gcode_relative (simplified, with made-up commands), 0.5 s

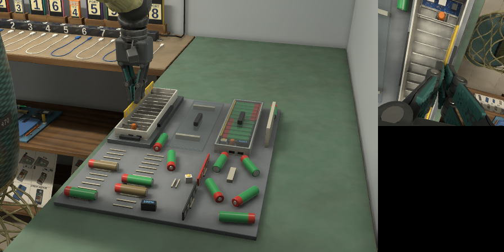R 481 166 82, 0 -1 -100, -100 0 0, 3. Camera 879 -876 541, -22 87 -44, 97 25 1

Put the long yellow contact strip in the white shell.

G91 G1 X-2.1 Y-0.6 Z-7.1 A-0.4 B1.5 C0.5 S0.0
